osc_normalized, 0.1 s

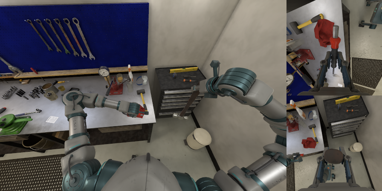R 444 -227 574, 61 4 -79, 6 -100 -1, 31. L 422 139 250, 33 16 -93, -94 0 -33, 18. Base. Head 8 50. Camera 64 1 942, 63 10 -77, 15 -99 -1

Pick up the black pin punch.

[0.001, 0.003, 0.000, 0.000, 0.000, 0.000, 0.56, 0.001, 0.002, -0.001, 0.000, 0.000, 0.000, 0.98, -0.007, -0.117, -0.043, 0.000, 0.000]
